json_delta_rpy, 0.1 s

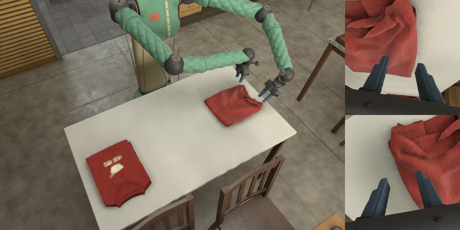R 655 354 126, -3 -6 -100, 98 -19 -2, 43. L 870 382 123, -7 -56 -83, 98 -18 3, 43. Base. Camera 1572 -616 1430, -53 26 -81, 46 89 -1

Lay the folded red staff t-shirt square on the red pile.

{"right": {"position": {"x": 0.7, "y": -12.6, "z": 1.1}, "rotation": {"roll": 0.5, "pitch": 0.5, "yaw": -3.6}, "grip": 0.40}, "left": {"position": {"x": 0.3, "y": -13.4, "z": 1.8}, "rotation": {"roll": 1.9, "pitch": -0.6, "yaw": -3.6}, "grip": 0.40}}
